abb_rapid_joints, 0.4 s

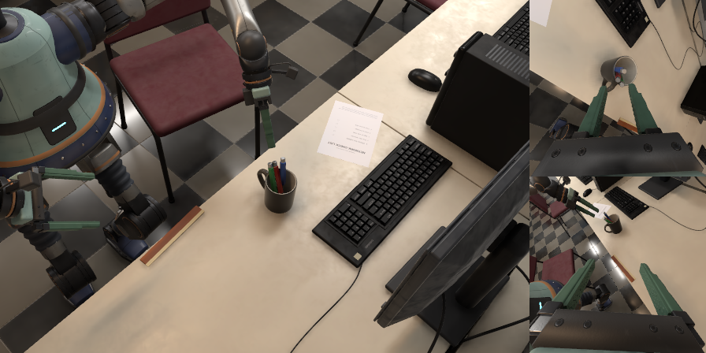R joints 61 47 -31 120 -82 81 20, 409 -91 328, 23 74 -63, 76 -54 -36, 80. L joints -45 97 39 115 -92 49 82, 469 351 168, 51 -22 -83, 62 -58 53, 37. Torso joints 284. Camera 973 -277 1172, -36 44 -82, 73 68 4
T_ROB_R: MoveAbsJ [60.9,47.0,-30.7,120.0,-82.2,81.0,19.8], vmax, fine, tool0;
T_ROB_R: g_MoveTo 80.0;
T_ROB_L: MoveAbsJ [-45.1,97.4,39.4,114.6,-92.3,48.9,81.6], vmax, fine, tool0;
T_ROB_L: g_MoveTo 37.5;
Set_torso [283.8];

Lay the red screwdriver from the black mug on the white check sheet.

T_ROB_R: MoveAbsJ [60.9,47.0,-30.7,119.9,-82.2,81.0,19.7], vmax, fine, tool0;
T_ROB_L: MoveAbsJ [-47.0,99.6,38.4,113.4,-92.6,45.7,82.3], vmax, fine, tool0;
